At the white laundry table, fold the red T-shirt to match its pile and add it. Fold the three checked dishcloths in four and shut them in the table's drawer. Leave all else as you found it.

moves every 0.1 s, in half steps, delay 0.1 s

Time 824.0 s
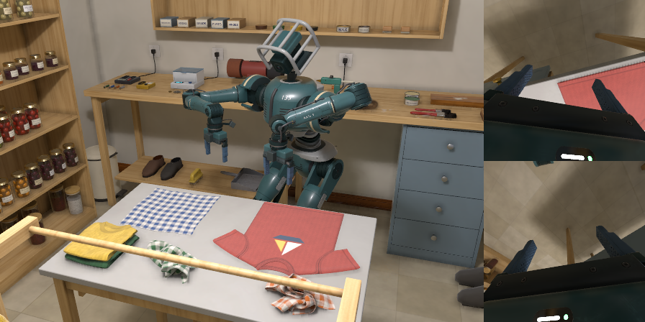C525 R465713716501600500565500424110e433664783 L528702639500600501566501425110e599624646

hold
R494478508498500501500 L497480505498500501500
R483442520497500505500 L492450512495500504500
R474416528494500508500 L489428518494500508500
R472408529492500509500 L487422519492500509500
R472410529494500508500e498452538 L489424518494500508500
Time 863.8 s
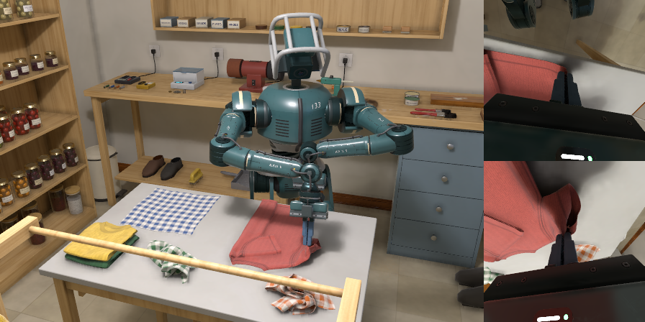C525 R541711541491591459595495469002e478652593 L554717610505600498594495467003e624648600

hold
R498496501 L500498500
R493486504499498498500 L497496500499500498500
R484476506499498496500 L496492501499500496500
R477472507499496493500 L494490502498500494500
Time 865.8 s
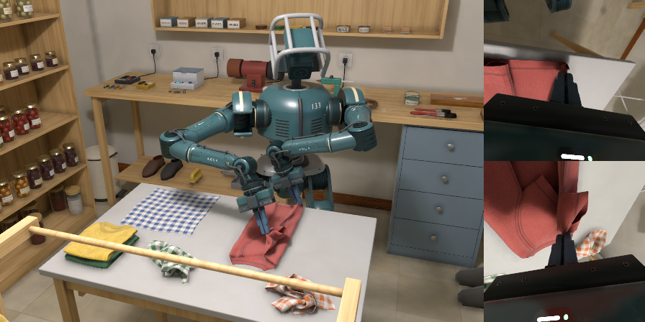C525 R508709552531584455590459484002e432656619 L544715614541590485585456470003e591644598

R474532509498496488500 L491512502497500490500
R480528507499496490500 L496512501498500491500
R485524504499498493500 L496508501499500493500
R490516503 L497504503499500496500
hold
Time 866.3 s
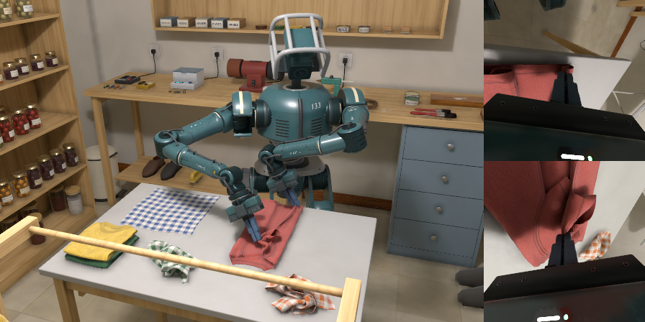C525 R504715554537581455587453487002e427659626 L543718614547587483582450471003e585646600

hold
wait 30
R502502499 L497502500
R502502499500498500500 L494504502
R502502499 L493502504
R502502499500500500514 L491500502500500500513
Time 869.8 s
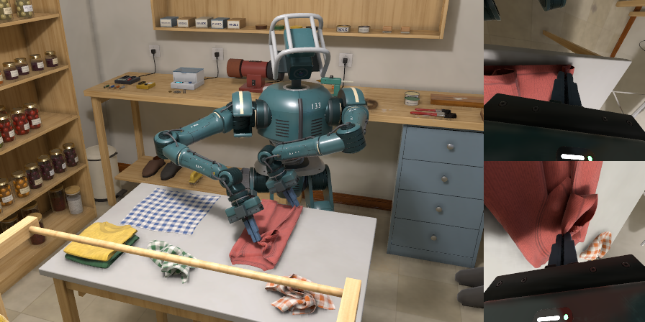C525 R504715554537582456588453487002e427659625 L542718615547587484582450471003e584646600

L493498501
R498502501500500500518 L496498501500500500514
R496500501
R493500504 L496498501
R485500507500502503500 L490498503500500503500
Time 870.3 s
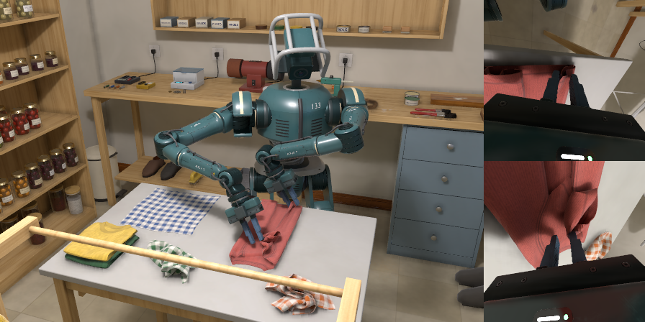C525 R504715554537582456588453487020e427659626 L541718615547587483582450471020e583646600

R476502512502502506500 L482498507502500506500
R469502516505504512500 L478500508505500512500
R466502516506506516500 L478498508506500516500
R466502516506506516500 L481498506506500519500
R467500517506506516500 L483496504506500519500e520496493
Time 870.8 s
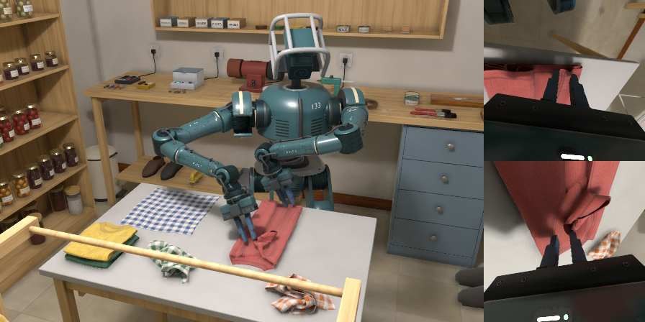C525 R497716558528586457591462483020e425657629 L536717617538591486586459470020e584647600

R470492515506508519500 L484492506507500520500
R475486514506508519500 L487488506507500520500
R487490509505506512500 L493492504506500513500
hold
R499500498501500502500
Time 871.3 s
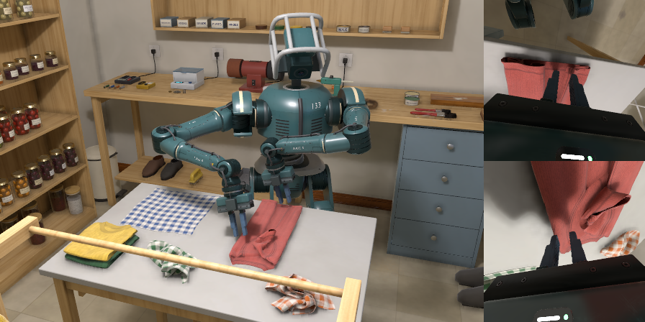C525 R491714561514591460594475476020e425655628 L533715618524597492591474468020e589647599

hold
hold
hold
hold
R501488502504502505500 L500488500502500506500
R500476503508504509500 L500476497505500512500
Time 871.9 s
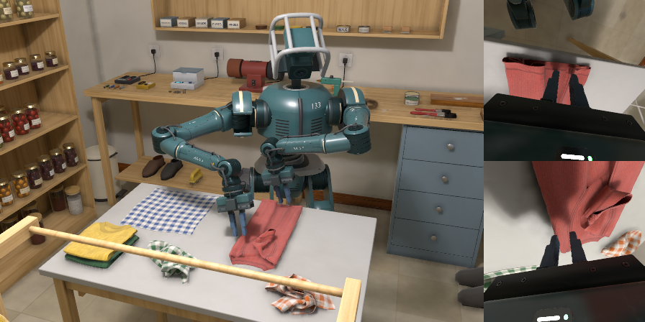C525 R490714561513591461594476476020e425655628 L532715618524597492591475468020e590647598

R500462503512506514500e515478474 L505462496504500517500
R500450506514506514503e522472468 L506454495506500519503
R504438507516506513500e524470466 L511448491504500517500
R506430508518504511503e522468468 L514444488501500517503
R511422509516504510500 L521442485496500517500
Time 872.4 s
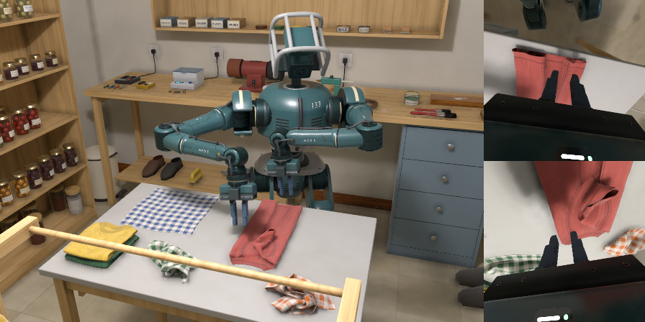C525 R491701562500596471595490469026e430648620 L534704616509600496594490467026e603642597

R515418508516502507500 L528442481490502516500
R519422507515502505500 L533448480486502514500
R521430509513502502504 L534456479483500511504
R519442507508500501500 L531464481484500509500
R515456505507500499500 L524474485487500506500
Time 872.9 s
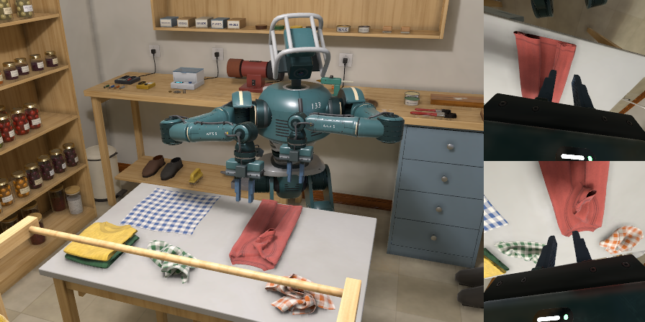C525 R495680564495599484594499467030e437640613 L542690611495599485594500467030e619636599

R508476504 L513486491
R503492500 L505496496497500500500
L500500500
hold
R502500499500498500500
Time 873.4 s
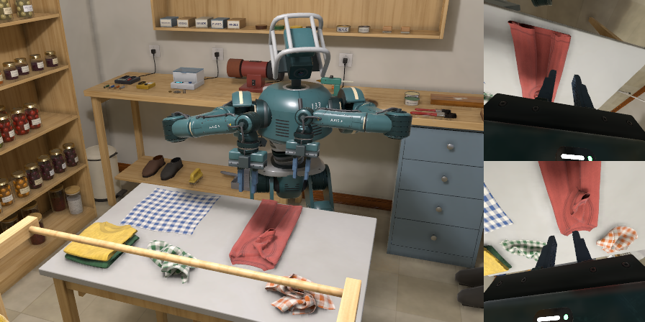C525 R497676565496599487594500467030e439638612 L544687610493598480594500467030e621635600

R506502498500494500500 L503500500500502500500
R510506497498488501500 L506498498500506500500
R516510494498482501500 L509496495500508500500
R520510493497476503500e508498494 L512496495500510500500
R523512491496470501500e508500494 L513498494500514500500
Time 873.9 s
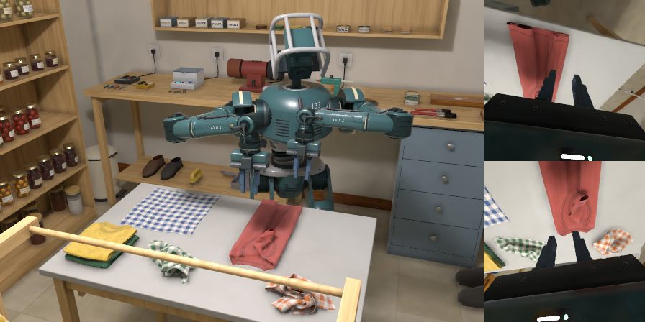C525 R499677564496599486597500477030e440639611 L546687609492598480593500463030e624635600

R523514491494468500500e506504495 L516496491500516500503
R523518491494468500500 L516496491500518500500
R525518492494468500500 L518496490500518500500
R525518492494468500500 L518496490500520500500
R523518491493468501500 L518496490500520500500
